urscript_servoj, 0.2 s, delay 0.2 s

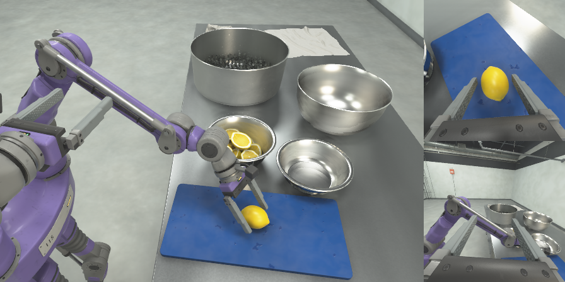R joints 33 -14 88 87 111 87, 332 -123 1354, 20 98 -7, 98 -20 -4, 80. L joints -16 36 117 11 52 157, 669 -59 945, 49 -32 -81, -56 -83 -1, 80. Torso joints 331. Camera 559 -545 1639, -1 75 -66, 100 2 1
servoj([0.5677, -0.2479, 1.5322, 1.5133, 1.9320, 1.5158]) # right
rq_move(0) # right
servoj([-0.2768, 0.6355, 2.0420, 0.1990, 0.9090, 2.7399]) # left
rq_move(1) # left
set_torso([0.331])

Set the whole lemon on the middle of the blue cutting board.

servoj([-0.2511, 0.4208, 1.9609, 0.2185, 0.9147, 2.7081]) # left
